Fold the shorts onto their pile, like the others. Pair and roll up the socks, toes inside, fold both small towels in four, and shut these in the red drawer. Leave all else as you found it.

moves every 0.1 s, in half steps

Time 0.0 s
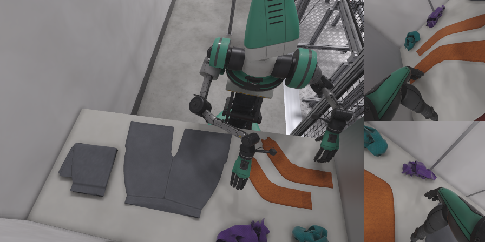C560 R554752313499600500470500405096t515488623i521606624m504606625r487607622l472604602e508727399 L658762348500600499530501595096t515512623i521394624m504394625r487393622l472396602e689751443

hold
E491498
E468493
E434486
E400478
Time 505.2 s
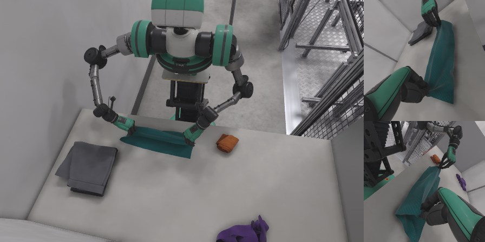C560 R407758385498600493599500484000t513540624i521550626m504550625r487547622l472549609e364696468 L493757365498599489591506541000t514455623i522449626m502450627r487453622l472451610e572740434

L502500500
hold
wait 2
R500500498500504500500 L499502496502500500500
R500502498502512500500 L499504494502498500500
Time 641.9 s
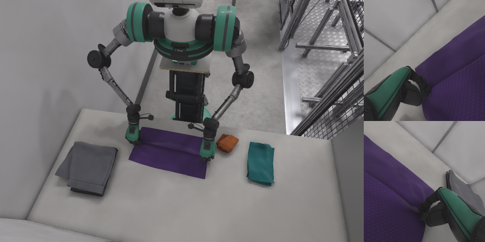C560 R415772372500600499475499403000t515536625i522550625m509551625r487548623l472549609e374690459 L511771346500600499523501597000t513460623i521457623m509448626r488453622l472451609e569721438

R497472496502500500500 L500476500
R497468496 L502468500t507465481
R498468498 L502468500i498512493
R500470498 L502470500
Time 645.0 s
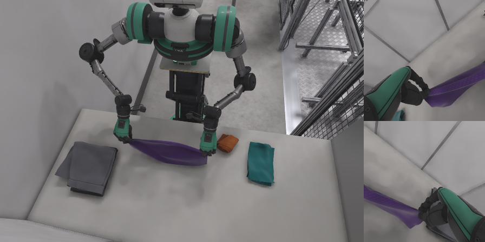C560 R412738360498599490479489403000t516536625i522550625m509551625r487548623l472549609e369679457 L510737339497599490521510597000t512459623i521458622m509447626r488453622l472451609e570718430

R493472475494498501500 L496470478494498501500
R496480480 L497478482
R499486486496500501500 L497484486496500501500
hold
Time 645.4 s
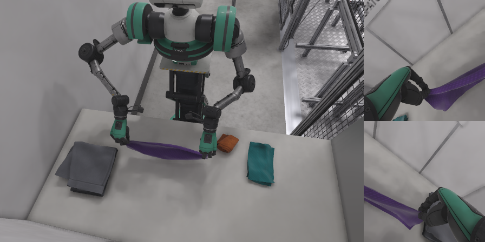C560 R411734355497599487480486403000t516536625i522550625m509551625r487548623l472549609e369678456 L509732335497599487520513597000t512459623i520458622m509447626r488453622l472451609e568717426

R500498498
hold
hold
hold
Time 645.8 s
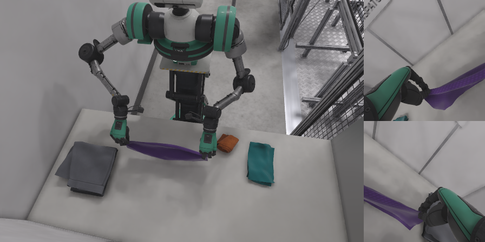C560 R411733355497599486480486403000t516536625i522550625m509551625r487548623l472549609e369678456 L509732335497599486520514597000t512459623i520458622m509447626r488453622l472451609e568717426

hold
hold
hold
hold
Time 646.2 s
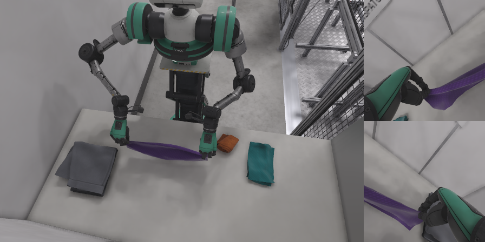C560 R411733355497599486480486403000t516536625i522550625m509551625r487548623l472549609e369678456 L509732335497599486520514597000t512459623i520458622m509447626r488453622l472451609e568717427

hold
R500498500
hold
hold
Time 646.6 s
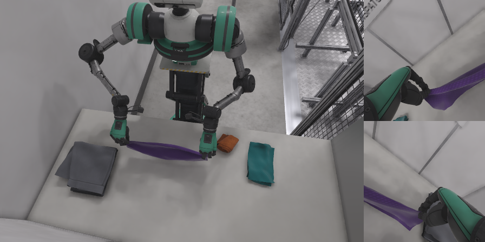C560 R411733355497599486480486403000t516536625i522550625m509551625r487548623l472549609e369678456 L509732335497599486520514597000t512459623i520458622m509447626r488453622l472451609e568717427

hold
hold
R498502498 L502500498
L501502496498500500500
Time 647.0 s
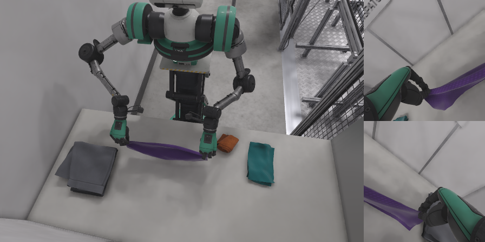C560 R411734355497599486480486403000t516536625i522550625m509551625r487548623l472549609e369678456 L509732335497599486520514597000t512459623i520458622m509447626r488453622l472451609e568717426

R495504495498498500500 L503504493496500501500
R495506493496498503500 L503506493
R493506493 L505506493496498501500
R495504495498500500500 L503504493
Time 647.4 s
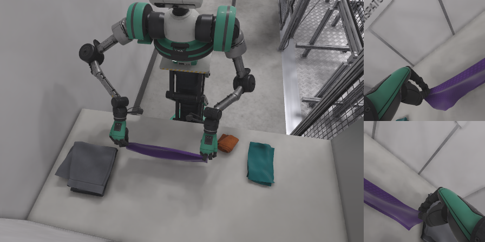C560 R410735354496599485481484403000t516536625i522550625m509551625r487548623l472549609e369679455 L510733333496599484519516597000t512459623i520458622m509447626r488453622l472451609e568717427

R495504497 L503504495498500498500
R498502498498500500500 L501502496
R498500498
hold
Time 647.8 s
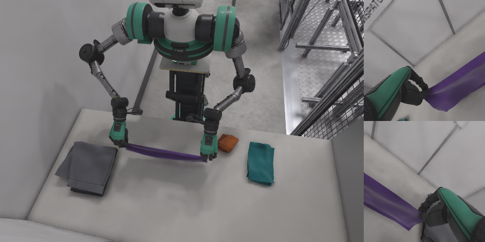C560 R409735353496599484481483403000t516536625i522550625m509551625r487548623l472549609e369679456 L510734333497599483520517597000t512458623i520458622m509447626r488453622l472451609e568717427

hold
hold
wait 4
R500462500 L500462500
R500412500 L500410500
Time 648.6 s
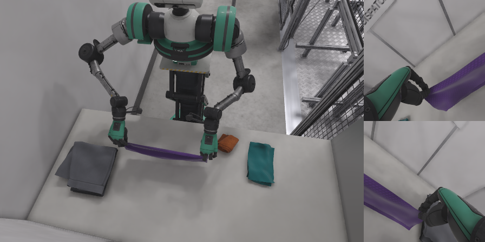C560 R409730353496599483481483403000t516536625i522550625m509551625r487548623l472549609e369678456 L510729333497599483519517597000t512458623i520458622m509447626r488453622l472451609e568717426

R500332500 L502332498e490462427
R500310502 L502310500500500500500e480448408
R500464500 L502462500e499488482
R500632500 L498632500
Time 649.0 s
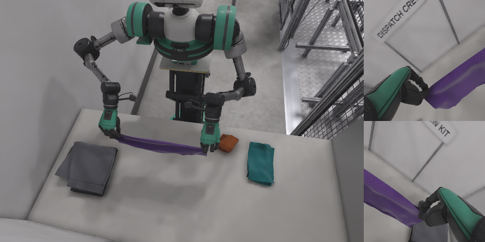C560 R409713353496599484481483403000t516536625i522550625m509551625r487548623l472549609e367670455 L510712333497598483519517597000t512458623i520458622m509447627r488453622l472451609e566711415

R502568502 L498570500
R500414502e493470497 L500414500
R500464500e496482499 L500464500
R500618502e509532502 L501620504
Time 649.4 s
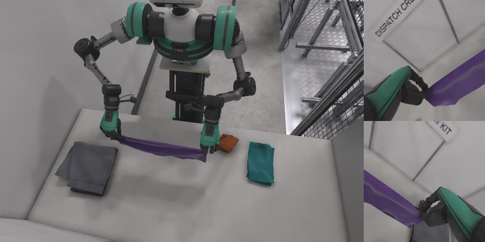C560 R409716353496599484481483403000t516536625i522550625m509551625r487548623l472549609e367671455 L510714332497598483519517597000t511458623i520458622m509446627r488453622l472451609e566712416

R503644504 L501646506
R502564502 L500564502
L500512500
hold
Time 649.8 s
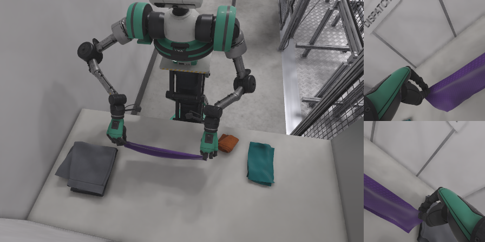C560 R409729353496599484481483403000t516536625i522550625m509551625r487548623l472549609e368677456 L510728332497598483519517597000t511458623i520458622m509446627r488453622l472451609e568716425

R500502502
hold
hold
hold
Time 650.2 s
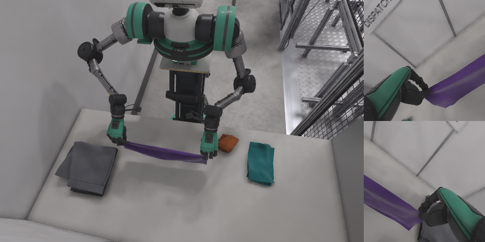C560 R409729353496599484481483403000t516536625i522550625m509551625r487548623l472549609e368677456 L510728333497598483519517597000t511458623i520458622m509446627r488453622l472451609e568716425

hold
hold
hold
hold
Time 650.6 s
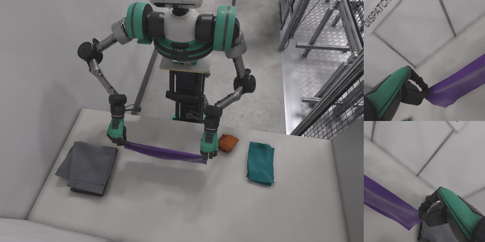C560 R409729353496599484481483403000t516536625i522550625m509551625r487548623l472549609e368677456 L510728333497598483519517597000t511458623i520458622m509446627r488453622l472451609e568716425

hold
hold
hold
hold
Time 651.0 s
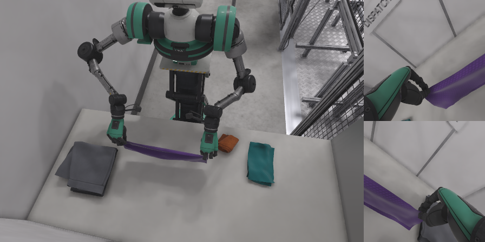C560 R409729353496599484481483403000t516536625i522550625m509551625r487548623l472549609e368677456 L510728333497598483519517597000t511458623i520458622m509446627r488453622l472451609e568716425

hold
hold
hold
hold
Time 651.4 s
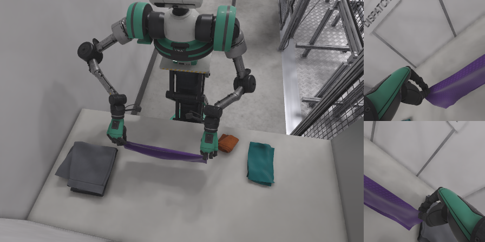C560 R409729353496599484481483403000t516536625i522550625m509551625r487548623l472549609e368677456 L510728333497598483519517597000t511458623i520458622m509446627r488453622l472451609e568716425

hold
R502502508 L502500510
R503504518502500500500 L504502520502500500500
R506506531 L506506531504500499500
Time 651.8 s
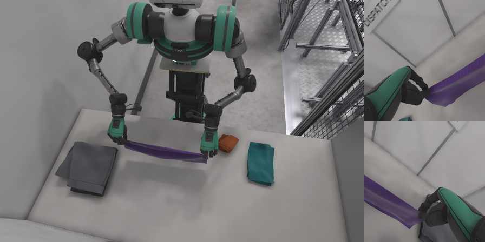C560 R410730355496599484481484403000t516536625i522550625m509551625r487548623l472549609e368677457 L510728335497599484519517597000t511458623i520458622m509446627r488453622l472451609e569716426

R508506539504500499500 L507508537504500499500
R508510543506500499500 L508510541506500499500
R508512543506500499500 L508510543506500499500
R508512541506500499500 L508512541506500499500
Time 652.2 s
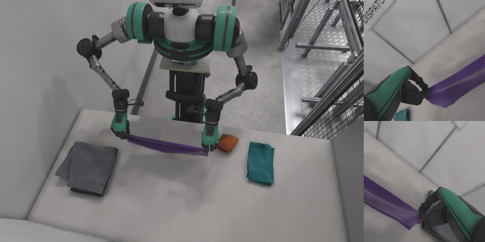C560 R411732364497599487481487403000t516536625i522550625m509551625r487548623l472549609e367675461 L512730344497599487520513597000t511458623i520458622m509446627r488453622l472451609e572717431

R506512542 L508512541506500499500
R508514541506500499500 L508512541506500499500
R508514541506502499500 L508514541506500499500
R508514541506500499500 L508514541506500499500
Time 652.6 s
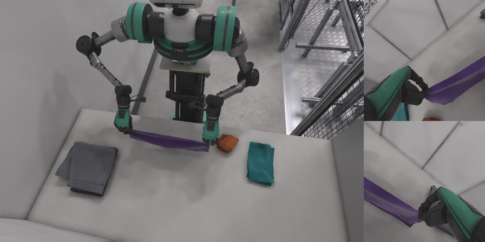C560 R413735373498600491480491402000t516536625i522550625m509551625r487548623l472549609e365674466 L514733352498600491519509598000t511458623i520458622m509446627r488453622l472451609e575718437

R508514539508500498500 L508514541508500498500
R508516539510500498500 L508516541508500498500
R508518539508500498500 L508518539508500498500
R507516535508500498500 L507516533508500498500
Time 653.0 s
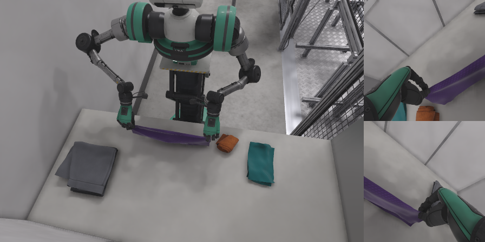C560 R415738381499600496480496402000t516536625i522550625m509551625r487548623l472549609e364673469 L515737361499600496519504598000t511458623i520458622m509446627r488453622l472451609e578718443

R506514529508500498500 L506514529508500498500
R504512522 L505512524506500499500
R503508516504500499500 L505508515504500499500
R502504510 L502504508
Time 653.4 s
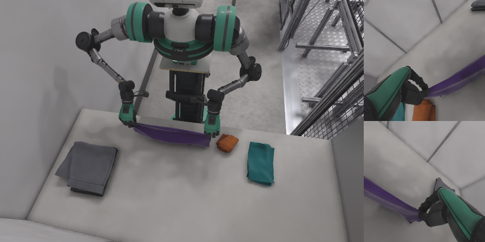C560 R416740386500600500480500402000t516536625i522550625m509551625r487548623l472549609e364672471 L517739365499600500519500598000t511458623i520458622m509446627r488453622l472451609e580717446

hold
hold
hold
hold
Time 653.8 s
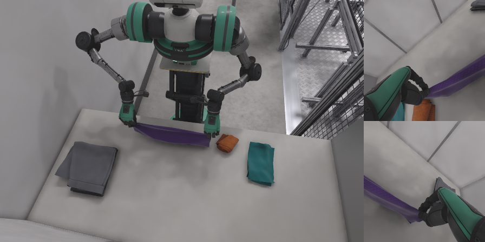C560 R416741386500600500480500402000t516536625i522550625m509551625r487548623l472549609e364672471 L516739365499600500519500598000t511458623i520458622m509446627r488453622l472451609e580717446

R499504494 L499504496502502500500
R498512490502500500500 L498512492
R499520484504500499500 L497520484504500497500
R496524480506500497500 L496526480506500497500
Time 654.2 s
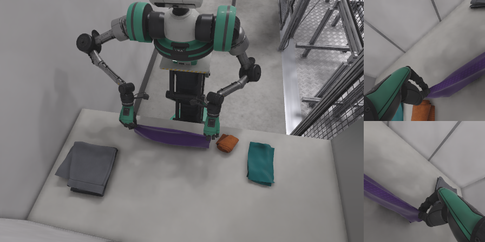C560 R415744383500600502480502402000t516536625i522550625m509551625r487548623l472549609e365674470 L516742363501600502520498598000t511458623i520458622m509446627r488453622l472451609e579718445

R495526476506500497500e506510476 L497526476506500499500
R495524474506500499500 L497524476506500499500
R495522474506500499500 L495524476506500499500
R495522474506500499500 L495522474504500499500
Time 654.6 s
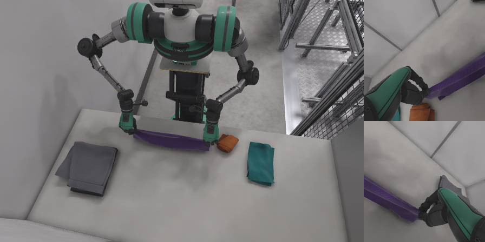C560 R414749378502600507480507402000t516536625i522550625m509551625r487548623l472549609e366677465 L515748358502600507520493598000t511457623i521458622m509446627r488453622l472451609e576719441

R495522473504500499500 L495522473504500499500
R495522473504500499500 L495522473504500499500
R495520473504500499500 L495520473504500499500
R495520473504500499500 L495520473504500499500
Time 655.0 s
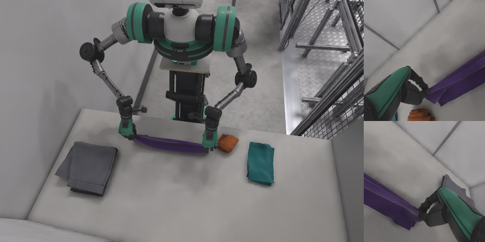C560 R413753373502599510480510402000t516536625i522549625m509551625r487548623l472549609e368680460 L514752353502599510520490597000t511457623i521458622m509446627r488453622l472451609e572719436

R494520471504500499500 L495520473504500499500
R494520471504500499500 L495520473504500499500
R496518470504500499500 L495520473504500499500
R495518473504500499500 L495520473504500499500
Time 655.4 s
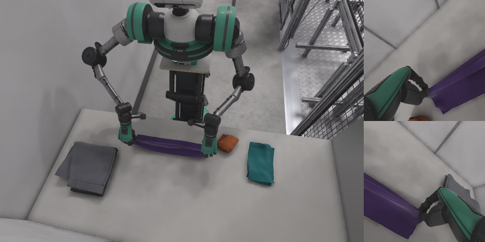C560 R412757368503599513481513403000t516536625i522549625m509551625r487548623l472549609e371683455 L513756348503599513520487597000t511457623i521458622m509446627r488453622l472451609e568719432

R495520473504500499500 L494518471504500499500
R495520473504500499500 L494520471504500499500
R494520471504500499500 L495520473504500499500
R494518471504500499500 L495520473504500499500
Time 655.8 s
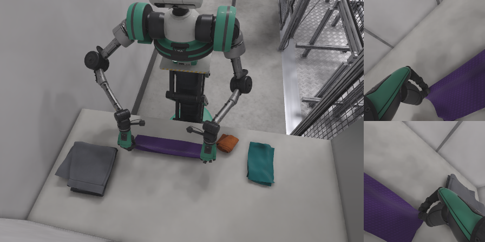C560 R411762361504599517481517403000t516536625i522549625m509551625r487548623l472549609e374686450 L511761341503598517520483596000t511457623i521458622m509446627r488453622l472451609e564719427

R494518471504500499500 L495518473506500499500
R494518471506500499500 L495518473
R494520471506500501500 L494518471504498499500
R497518472504500499500 L494520471504500499500
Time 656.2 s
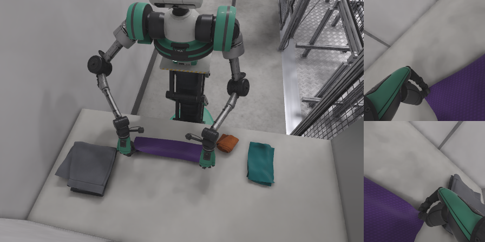C560 R410766355504598521481521404000t516536625i522549625m509551625r487548623l472549609e379688444 L510765335504598521520479596000t511457623i521458622m509446627r488453622l472451609e560717421

R495516474504500499500 L497518474504500497500
R495514476 L496514478504500497500
R497510482502500500500 L497510482
R498508490502500500500 L498506488502500500500
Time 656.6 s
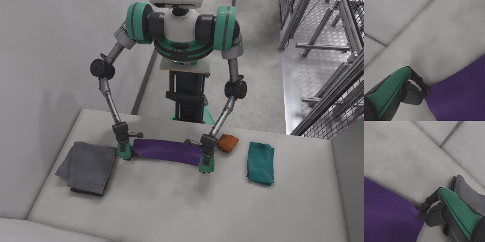C560 R409769351505597523481524405000t516536625i522549625m509551625r487548623l472549609e383689439 L509768331505597523520476595000t512457623i521458622m509446627r488453622l472451609e555715416

R497502494
R500500498 L500500498
hold
hold
hold
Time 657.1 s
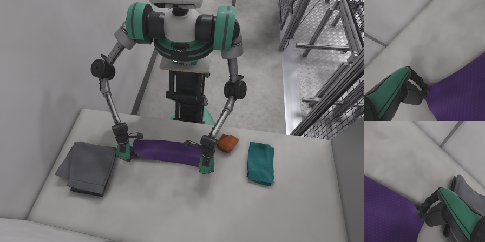C560 R409769350505597523481524405000t516536625i522549625m509551625r487548623l472549609e383690439 L509768330505597524520476595000t512457623i521458622m509446627r488453622l472451609e555715416

R500502498t504538481i497480490m496490495r500500499l500502500 L500500498t508471485i499510495m496514493r500499500l500498500
Rt502520491i498495497m496501498r500508500l499507501 L499500496t505487494i500494501m495503496r499491501l497491501
R499500496t500496498i499513500m498513500r500517500l499518501 L499500494t504510501i501481503m497490499r499481501l498483501
R498498492t500485500i500519501m500517500r500517500l500519500 L499500494t505522502i501476502m498484498r499479501l500479500
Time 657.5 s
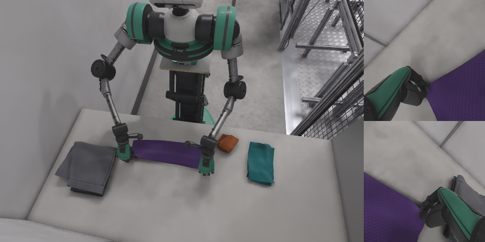C560 R409769350505597523481524405005t515537623i521556625m505559625r487560623l471561610e384690438 L509768330505597524520476595000t512459622i521447624m505440626r487440622l470439610e554715415

R498498490t500482501i500519500m500516500r501511499 L498498492t505526503i501475503m499485498r501487500l501487499
R498496490t500487501m499510500r501509499l501507499 L498496492t501515501i500486500m499491499r501492499l501493499
R498492490t500496500m499504500l501505499 L498492490t500504500m500497500l501496499
R498490490i500501500r500504500 L498490490t500499500i500499500m500500501
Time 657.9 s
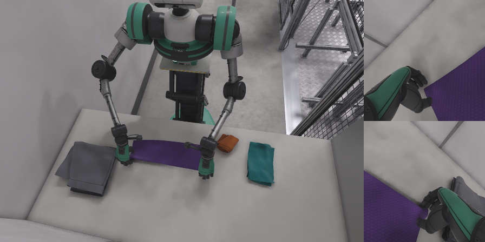C560 R408768348505597523481524405035t515521624i521572625m504572625r488572622l473572609e385690437 L509767328505597524520476595036t515479624i521428625m504428625r487429622l472427609e553714414

R498488488t500501500 L498488488l501498500
R498488488l500501500 L498488488
R498484488 L498486488
R498484490 L498484488
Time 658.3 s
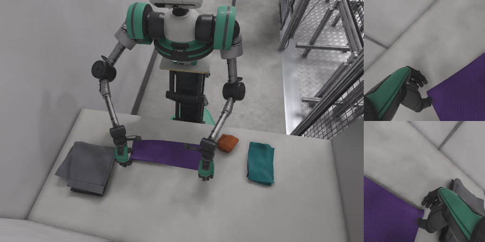C560 R408766345505597523481524405034t515522624i521572626m504572625r488572622l473574609e385689435 L508765325506597524520476595035t515478624i521428626m504428626r487428622l473426609e552713412

R498488492e500490492
L500496498
hold
hold
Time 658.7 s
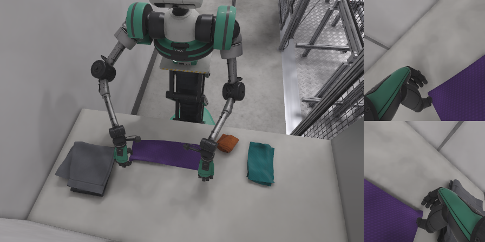C560 R408765344505597523481524405034t515522624i521572626m504572625r488572622l473574609e386688434 L508764325505597524520476595035t515478624i521428626m504428626r487428622l473426609e552712411

R500486500496498501500t500494500i500505500m500505500r500506500l500506500 L500492498498500500500t500501500m500499500r500499500l500499500
R502472500492496502500t500490500i500510500m500510500r500510500l500509500 L502482498494500501500
R504458497487490505500l500508500 L505470495491498504500
R508454498484484503500 L507462495489498504500
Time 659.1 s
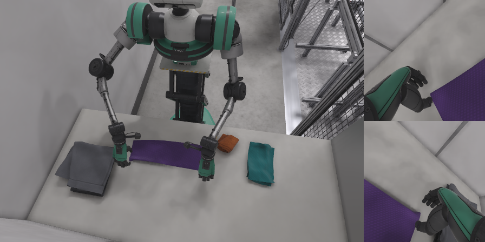C560 R408759344502599517486517402052t515513624i521581626m504581625r488581622l473582609e383686437 L509760324504598519519480596036t515479624i521428626m504427626r487427622l472425609e553712412

R512462500486478501500l500502500 L509460496488498502500
R517480503492472500500 L512462500488500502500
R524490506496468499500 L515468503488500502500
R528492507496468499500 L520472506488500502500
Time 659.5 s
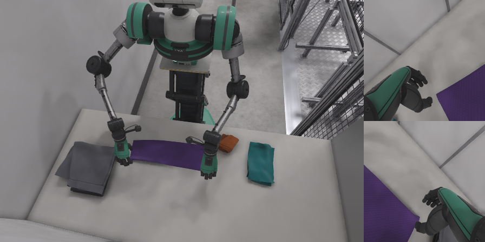C560 R412755344499599511506511401054t515512624i521581626m504582625r488582622l473584609e380685439 L511752323502599510519489598036t515479624i521428626m504427626r487427622l472425609e558713414

R534492508493468497500 L524472510488500502500
R539492511493468497500 L529474515488500502500e540502525
R541492512495468497500 L531476521490500502500
R543494514496468499500 L533476524490500502500
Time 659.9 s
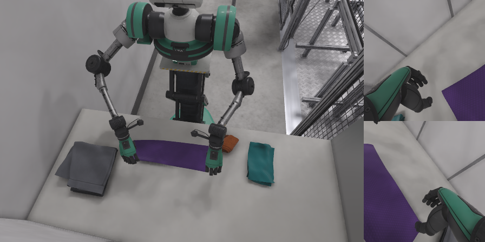C560 R420753346499600507529507404054t515512624i521581626m504582625r488582622l473584609e379684440 L517747326500600502519498598036t515479624i521428626m504427626r487427622l472425609e565714420

R546498515496468499500 L536478528490500502500
R546498515495468497500 L538480527488500502500
R545498514493470497500 L538482527488500502500
R543498514493470497500e501498494 L538482529490500502500
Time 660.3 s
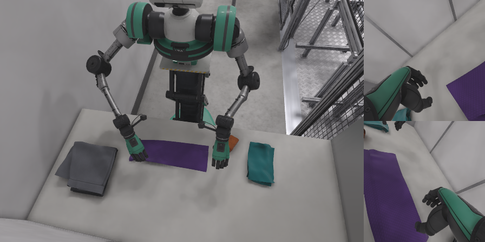C560 R428753348499600503547503412054t515512624i521581626m504582625r488582622l473584609e379685441 L524743331499600494519506598036t515479624i521428626m504427626r487427622l472425609e574715428

R543498514496468499500 L536482530490500502500
R541498510496468499500 L536484530490500502500
R539498511498468498500 L534484528491500504500
R537500511500468498500 L532486526490500502500
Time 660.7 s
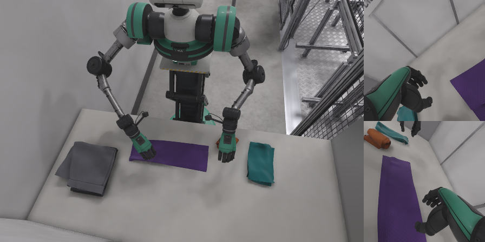C560 R438753351499600500568500427054t515512624i521581626m504582625r488582622l473584609e381685439 L532739337497599486519514597036t515479624i521428626m504427626r487427622l472425609e582714437

R537500511500468500500 L532486526490500502500
R538502509500468500500 L532488526490500502500
R538504509500468500500 L532488528490500502500
R539504511500468500500 L532488528490500502500
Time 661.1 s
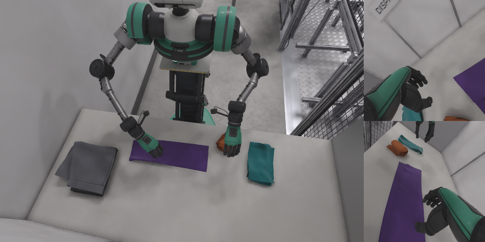C560 R446754353499600500583501445054t515512624i521581626m504582625r488582622l473584609e384686435 L539737343496598479519522596036t515479624i521428626m504427626r487427622l472425609e588712447

R537504513500468500500 L532488528490500502500
R539506513500468498500 L530490531490500502500
R537508511502468500500 L530492531492500502500
R537508511502468500500 L530492531492500502500
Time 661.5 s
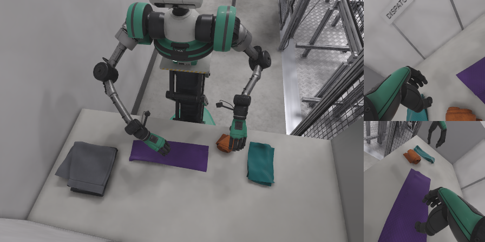C560 R454755355499600500594501466054t515512624i521581626m504582625r488582622l473584609e389689432 L545734349494596472518529594036t515479624i521428626m504427626r487427622l472425609e592709458

R534506510500472500500 L528492529492500502500
R531506510500476500500 L525496526492500502500
R524506508500480500500 L518498519494500501500
R515504505500486500500 L513498514496500501500
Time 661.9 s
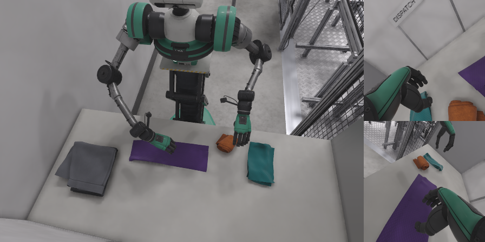C560 R459756357500600500598501482054t515512624i521581626m504582625r488582622l473584609e394690428 L550734353493594467518534592036t515479624i521428626m504427626r487427622l472425609e594706467

R509502502 L505498507
hold
hold
hold
L488502500t500502500i500497500m500498500r500498500l500498500
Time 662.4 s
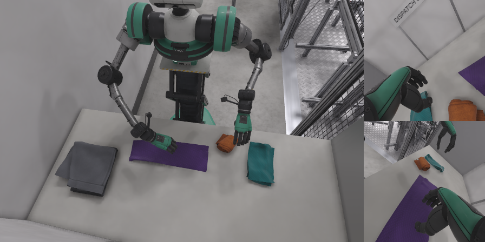C560 R460757357500600500599500483054t515512624i521581626m504582625r488582622l473584609e395690428 L550733354493594467518534592036t515479624i521428626m504427626r487427622l472425609e594706469

L474504503504500499500
L458508504506500499500
L448512504508502498500
L442516503508502498500
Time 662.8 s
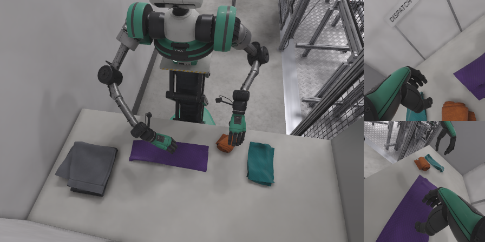C560 R460757357500600500599500483054t515512624i521581626m504582625r488582622l473584609e395690428 L543735355494595470518530593040t515480624i521425626m504425626r487425622l472423609e591709466

L442518503509500496500
L444520503510500498500
L444522503508500498500
L445526503508500498500
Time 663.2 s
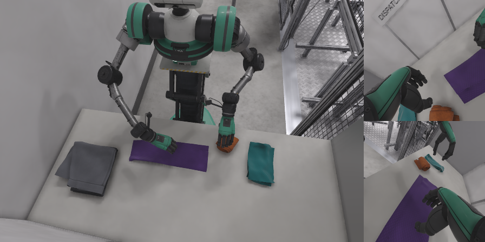C560 R460757357500600500599501483054t515512624i521581626m504582625r488582622l473584609e395690428 L531740356495597476519524595040t515480624i521425626m504425626r487425622l472423609e585715460

L447530500510500498500
L447532500510502498500
L449534500510502498500
L453536499510500498500
